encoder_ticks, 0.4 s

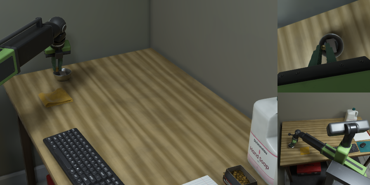R joints -83 236 17 -72 -44, 66 836 68, -24 33 -91, 82 58 0, 15. Torso joints 478. Camera 886 -944 948, -21 86 -47, 97 23 -1
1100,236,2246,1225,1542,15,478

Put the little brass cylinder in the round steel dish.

1100,237,2245,1225,1542,9,463
